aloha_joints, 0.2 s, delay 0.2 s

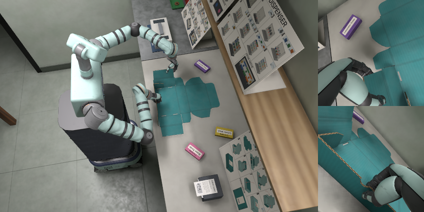R joints 57 29 -63 123 70 -135 137, 412 -28 50, 0 0 -100, 100 -5 0, 0, tips 13 32 104, 18 40 105, 5 41 104. L joints 82 50 -66 85 117 -108 114, 536 154 112, -50 -28 -82, -72 -39 57, 43, tips 12 -11 104, 18 -66 105, 3 -67 105. Torso joints 220. Base. Camera 359 -894 1526, 4 49 -87, 99 -15 -4
[1.425, 0.874, -1.160, 1.476, 2.051, -1.877, 1.983, 0.53, 0.012, -0.011, 0.104, 0.018, -0.066, 0.105, 0.003, -0.067, 0.105, 0.997, 0.507, -1.100, 2.145, 1.229, -2.358, 2.388, 0.00, 0.013, 0.032, 0.104, 0.018, 0.040, 0.105, 0.005, 0.041, 0.104, 0.220, 0.000, 0.000, 0.000]

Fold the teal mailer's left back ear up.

[1.424, 0.763, -1.131, 1.157, 1.994, -1.857, 1.754, 0.54, 0.012, -0.011, 0.104, 0.017, -0.067, 0.105, 0.003, -0.067, 0.104, 0.991, 0.506, -1.108, 2.137, 1.213, -2.343, 2.378, 0.00, 0.018, 0.066, 0.083, 0.015, 0.017, 0.091, 0.004, 0.030, 0.097, 0.219, 0.000, 0.000, 0.000]
